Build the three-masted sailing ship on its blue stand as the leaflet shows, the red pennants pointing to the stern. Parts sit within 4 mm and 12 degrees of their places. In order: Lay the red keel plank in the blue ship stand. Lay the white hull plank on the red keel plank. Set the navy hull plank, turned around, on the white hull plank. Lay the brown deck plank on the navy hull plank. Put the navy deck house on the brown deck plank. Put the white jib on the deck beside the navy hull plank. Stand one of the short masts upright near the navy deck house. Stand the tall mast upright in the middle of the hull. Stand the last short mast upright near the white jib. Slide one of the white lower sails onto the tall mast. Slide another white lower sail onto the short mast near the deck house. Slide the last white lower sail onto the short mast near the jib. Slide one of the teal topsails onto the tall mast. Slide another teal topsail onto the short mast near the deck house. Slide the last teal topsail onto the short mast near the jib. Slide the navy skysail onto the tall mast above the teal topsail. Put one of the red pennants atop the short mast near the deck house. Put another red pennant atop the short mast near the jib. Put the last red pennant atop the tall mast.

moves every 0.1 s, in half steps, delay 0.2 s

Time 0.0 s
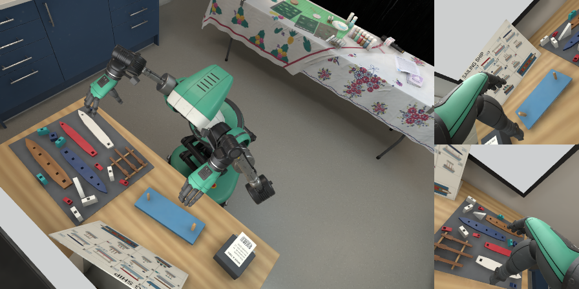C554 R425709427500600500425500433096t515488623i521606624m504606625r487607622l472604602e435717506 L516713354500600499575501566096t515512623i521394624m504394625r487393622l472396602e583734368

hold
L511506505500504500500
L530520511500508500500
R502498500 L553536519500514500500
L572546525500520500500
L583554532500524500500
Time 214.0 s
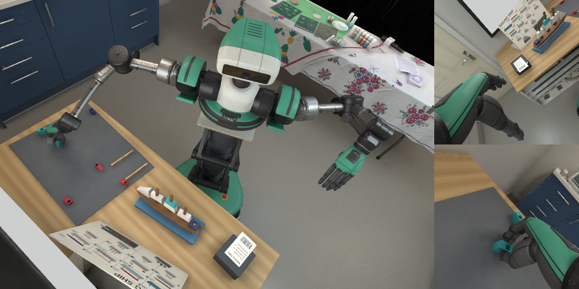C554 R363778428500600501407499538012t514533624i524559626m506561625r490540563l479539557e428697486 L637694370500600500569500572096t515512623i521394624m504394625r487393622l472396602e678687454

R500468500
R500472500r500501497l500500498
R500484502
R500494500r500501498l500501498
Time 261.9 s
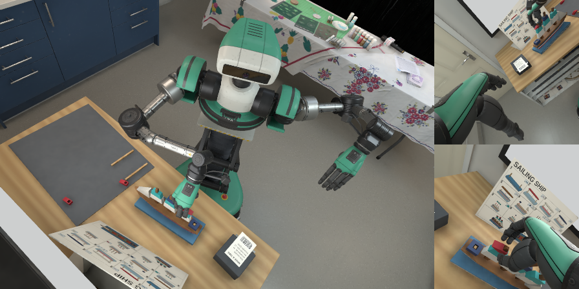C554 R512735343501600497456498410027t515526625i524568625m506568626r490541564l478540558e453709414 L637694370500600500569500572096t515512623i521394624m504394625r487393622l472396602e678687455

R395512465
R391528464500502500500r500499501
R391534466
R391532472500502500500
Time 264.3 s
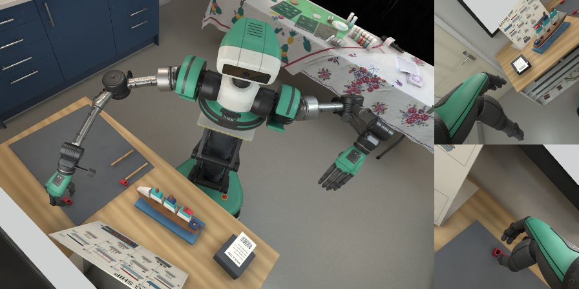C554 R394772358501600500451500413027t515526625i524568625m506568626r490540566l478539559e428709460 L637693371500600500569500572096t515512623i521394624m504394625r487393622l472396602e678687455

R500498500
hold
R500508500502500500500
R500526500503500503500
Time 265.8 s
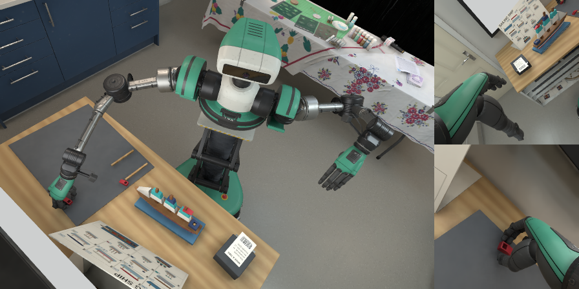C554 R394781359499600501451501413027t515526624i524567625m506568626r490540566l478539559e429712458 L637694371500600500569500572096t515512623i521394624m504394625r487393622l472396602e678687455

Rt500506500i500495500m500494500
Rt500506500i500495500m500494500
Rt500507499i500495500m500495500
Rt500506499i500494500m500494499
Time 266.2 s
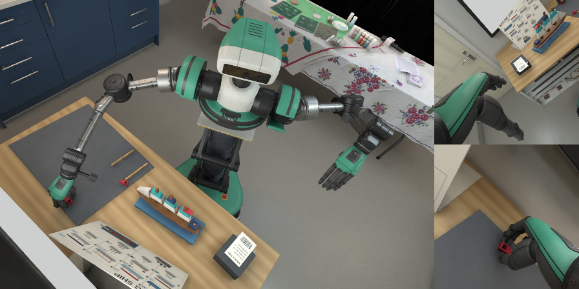C554 R394781359499600501451501413019t515528625i524562625m506561625r490540566l478539559e429712458 L637694371500600500569500572096t515512623i521394624m504394625r487393622l472396602e678687455

Rt500507498i500498499m500497498
Rt501512497i499497498m499496498r500501498l501500499
Rt501518495i498495498m499494497r500500497l501500497
R498500500t502519495i498493498m499493497
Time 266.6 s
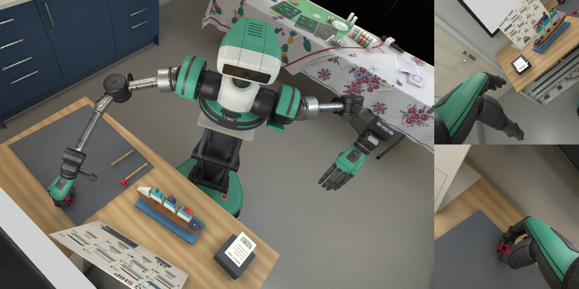C554 R394781359499600501451501413014t515529625i524558626m507557626r490540566l478539559e429712458 L637694371500600500569500572096t515512623i521394624m504394625r487393622l472396602e678687455

R498488500r500500497l501500497
R498474500i499492497r500500497
R500468500m500492496l500500498
R502472500t501517495r500501497l500500498
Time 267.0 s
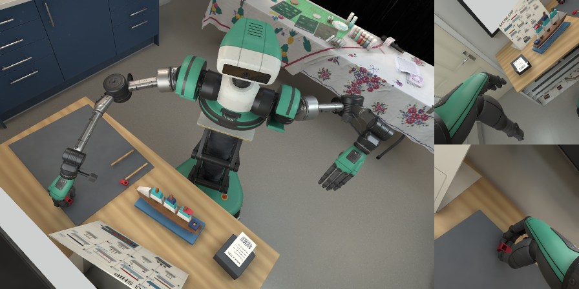C554 R394779359499600501451501413012t515531625i523559626m506558626r490540562l479540556e428711459 L637694370500600500569500572096t515512623i521394624m504394625r487393622l472396602e678687455

R502482500
Rr500501497l500501498
hold
hold
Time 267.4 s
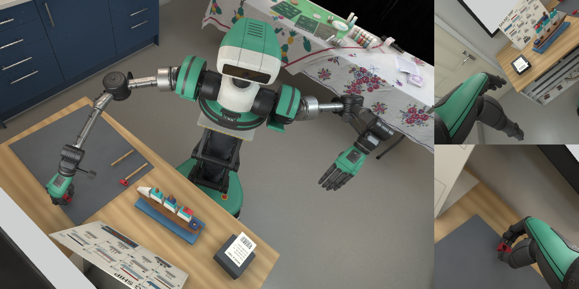C554 R394775359499600501450501413012t515531625i524559625m506558626r490541559l479540554e428710460 L637693371500600500569500572096t515512623i521394624m504394625r487393622l472396602e678687455

R504490499504494499500r500501499l500501499
R511480498508486500500
R523470497513476499500
R533468498516468500500r500501499l500501499
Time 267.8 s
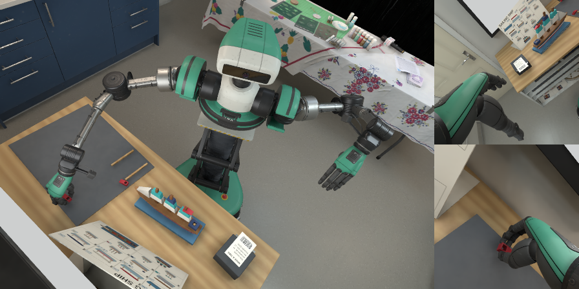C554 R394774359500600503453503412012t515531625i524559625m506558626r490541557l478541552e428709459 L637693371500600500569500572096t515512623i521394624m504394625r487393622l472396602e678687455

R539470499519464498500
R541472499517462498500e500488482
R543474500515462497500
R543476500515462499500
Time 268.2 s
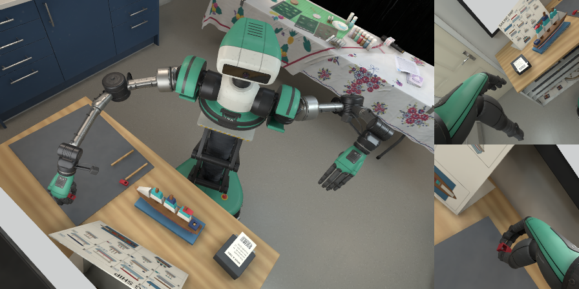C554 R401768359498599514474513404012t515531625i524559625m506558626r490542556l478542551e428708456 L637694370500600500569500572096t515512623i521394624m504394625r487393622l472396602e678687455

R544478498515462499500
R544478498513462499500
R543478500513462497500
R543478502511462496500
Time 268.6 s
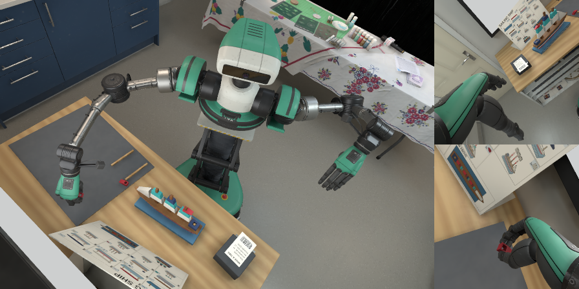C554 R410763359494597523500523403012t515531625i524559625m506558626r490542556l478542551e429707452 L637693371500600500569500572096t515512623i521394624m504394625r487393622l472396602e678687454

R541478501511460498500
R541480499511460498500
R541480499509460498500
R541480499507462497500
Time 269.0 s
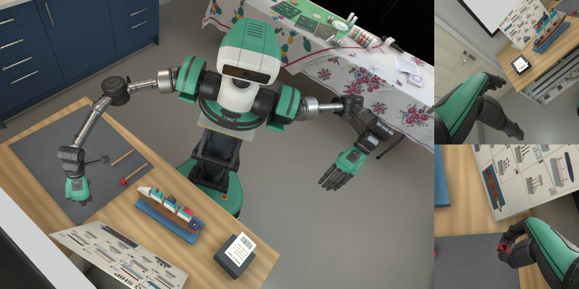C554 R418758359488595529528531409012t515531625i524559625m506558626r490542556l478542551e430707448 L637693371500600500569500572096t515512623i521394624m504394625r487393622l472396602e678687454

R539480501507462497500
R539478501507460497500
R538478503507460497500
R541480501507460497500
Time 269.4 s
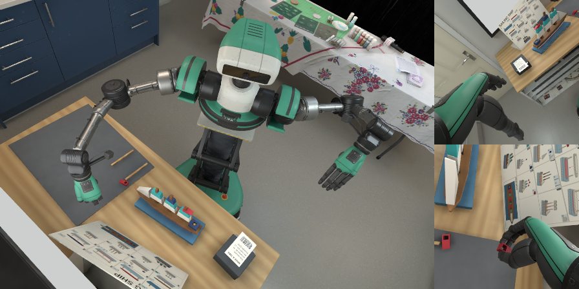C554 R425755359483594529549534420012t515531625i524559625m506558626r490542556l478542551e431706445 L637694370500600500569500572096t515512623i521394624m504394625r487393622l472396602e678687454

R541480501505460497500
R538480503505460495500e507490479
R538480503505460495500
R538480503505460497500
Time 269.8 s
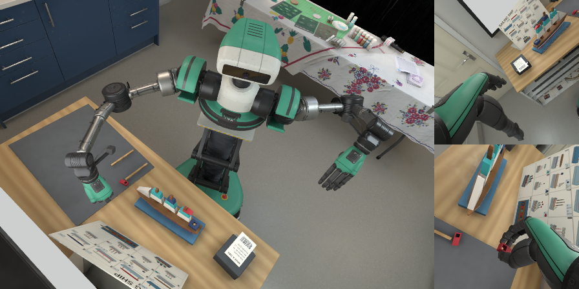C554 R433750359476593527571536439012t515531625i524559625m506558626r490542556l478542551e433706440 L637694370500600500569500572096t515512623i521394624m504394625r487393622l472396602e678687454

R539480501503460497500
R538480503503460495500
R538480503503460495500
R538480503503462495500
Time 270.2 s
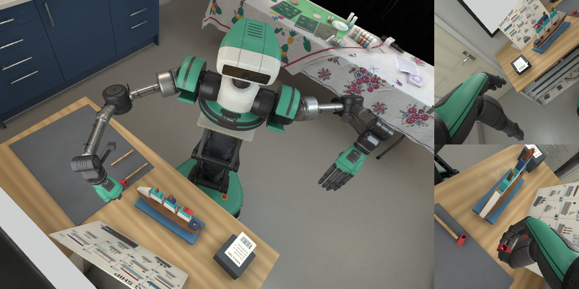C554 R441746359472593522586535463012t515531625i524559625m506558626r490542556l478542551e434705436 L637694370500600500569500572096t515512623i521394624m504394625r487393622l472396602e678687454

R538480503501462494500
R538480503502460492500
R536480502504460493500
R536480502504460493500
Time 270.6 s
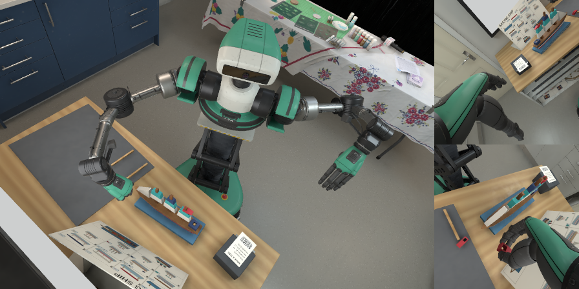C554 R449742360470594516594531489012t515531625i524559625m506558626r490542556l478542551e436704432 L637694370500600500569500572096t515512623i521394624m504394625r487393622l472396602e678687454

R538480503502460492500e513486480
R538480503502460492500e510474482
R536478504502462492500e508466483
R536480504502462490500e509466481
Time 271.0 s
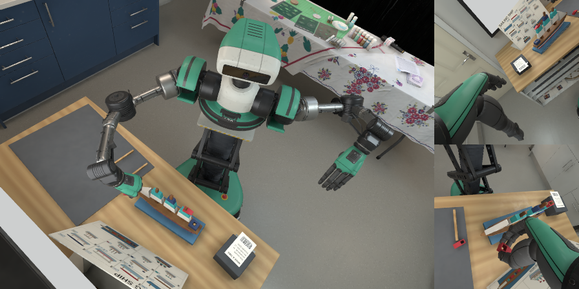C554 R457738360473596508595525520012t515531625i524559625m506558626r490542556l478542551e440701426 L637693370500600500569500572096t515512623i521394624m504394625r487393622l472396602e678687455

R536478502502460490500e512468482
R536478502502460490500e515468479
R538478503502462490500e514464483
R538480503503462488500e517464481
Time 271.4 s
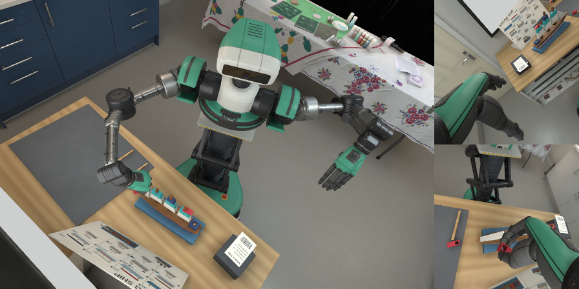C554 R464734360477597503588520543012t515531625i524559625m506558626r490542556l478542551e441696424 L637694371500600500569500572096t515512623i521394624m504394625r487393622l472396602e678687454

R537480501503462488500e519466480
R537478501503462486500e524460479
R538482503505462487500e525462479
R538482503503462486500e525466481
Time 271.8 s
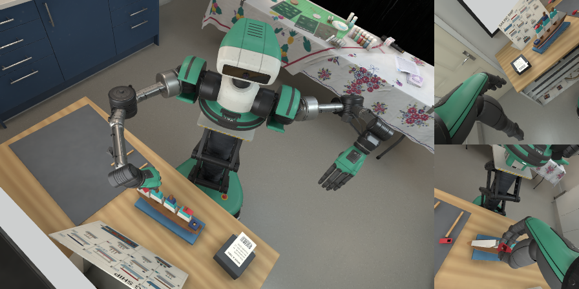C554 R473730360485599499572511569012t515531625i524559625m506558626r490542556l478542551e446687419 L637694370500600500569500572096t515512623i521394624m504394625r487393622l472396602e678687454

R538494503503464486500e525476479
R533500500503468486500e523488481
R523514499502478490500
R510524500501488496500
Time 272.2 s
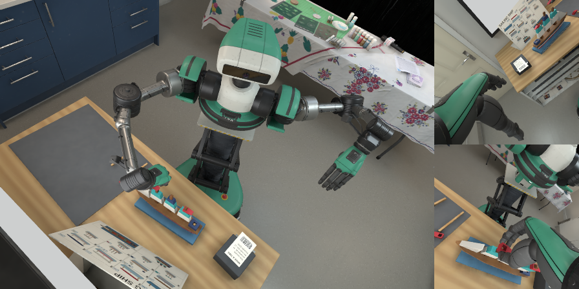C554 R480727361494600499554504584012t515531625i524559625m506558626r490542556l478542551e450682416 L637693371500600500569500572096t515512623i521394624m504394625r487393622l472396602e678687455

R502518500
hold
R500500500500500500500
hold
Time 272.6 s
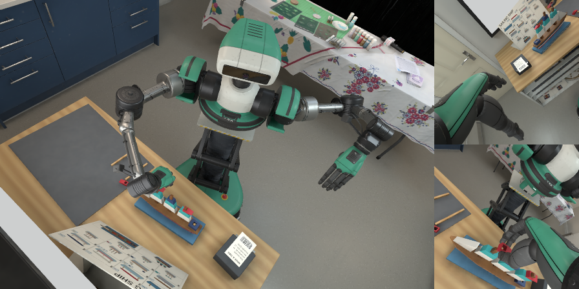C554 R484730360499600500545501589012t515531625i524559625m506558626r490542556l478542551e451683414 L637694370500600500569500572096t515512623i521394624m504394625r487393622l472396602e678687454

hold
R500502502501498502500
R497506503501496502500
R500510502501496502500
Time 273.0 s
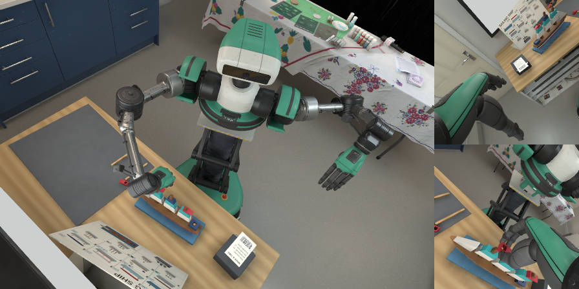C554 R484730360499600500545500589012t515531625i524559625m506558626r490542556l478542551e452683414 L637694370500600500569500572096t515512623i521394624m504394625r487393622l472396602e678687454

R500512500
R500518500
R498520500
R498516501
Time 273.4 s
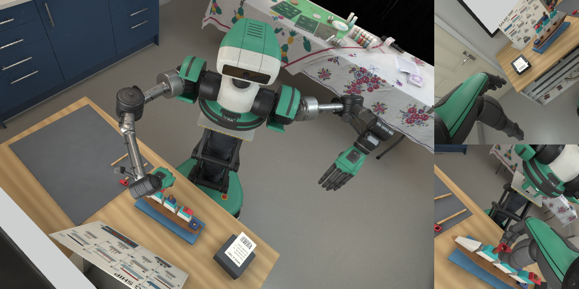C554 R484732361497600501543500590012t515531625i524559625m506558626r490542556l478542551e452684414 L637694370500600500569500572096t515512623i521394624m504394625r487393622l472396602e678687454

R500506500
hold
hold
R500508502
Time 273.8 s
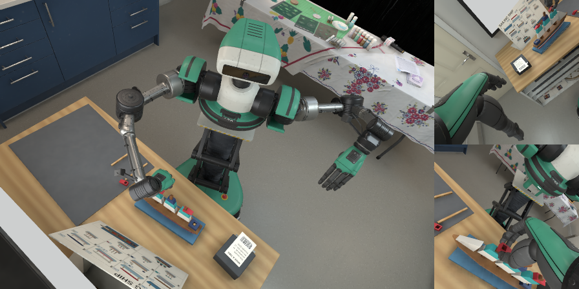C554 R483735361497600501543500590012t515531625i524559625m506558626r490542556l478542551e452686414 L637694370500600500569500572096t515512623i521394624m504394625r487393622l472396602e678687454

R500516502
R500520500
R500518500
R500512500
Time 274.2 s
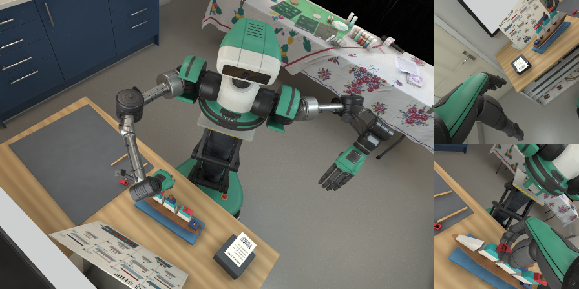C554 R483737361497600501543500590012t515531625i524559625m506558626r490542556l478542551e452686414 L637694370500600500569500572096t515512623i521394624m504394625r487393622l472396602e678687454

hold
hold
hold
Rt500509498i499496499m500496499
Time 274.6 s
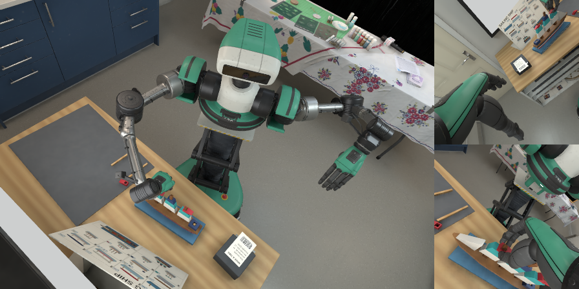C554 R483739361497600501543500590012t515531625i524558625m506558625r490542556l478542551e452688414 L637694370500600500569500572096t515512623i521394624m504394625r487393622l472396602e678687454

Rt501500500i500499500m500499500
Rt500499500i500501500m500501500
Rt500499500i500502500m500502500
Rt500499500i500503500m500503500
Rt500498500i500503500m500503500
